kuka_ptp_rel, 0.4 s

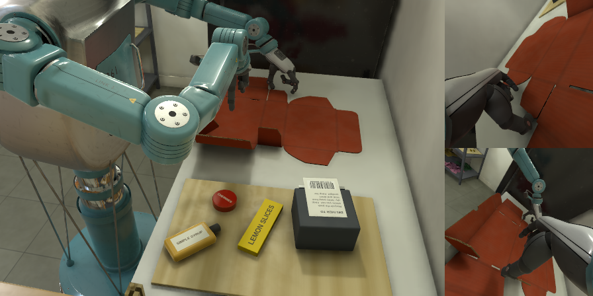R joints 79 12 -78 99 70 -64 3, 416 103 142, 0 0 -100, 16 99 0, 53, tips 15 0 124, 15 93 126, 6 44 74. L joints 31 62 -35 89 76 -39 -17, 530 390 12, 10 -4 -99, -90 43 -10, 41, tips 16 -8 117, 15 -85 118, 6 -43 74. Torso joints 287. Base. Camera 548 -770 675, -15 76 -63, 98 19 -1

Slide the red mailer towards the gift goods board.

R: PTP_REL {A1 -3.32, A2 -8.55, A3 -4.19, A4 -6.54, A5 -10.05, A6 2.73, A7 8.92}
R: GRIP(53.2)
L: PTP_REL {A1 -0.71, A2 6.26, A3 2.63, A4 5.09, A5 8.56, A6 -3.80, A7 -5.81}
L: GRIP(41.4)
L: SET_thumb({thumb_x -2.1, thumb_y 0.0, thumb_z 0.0})
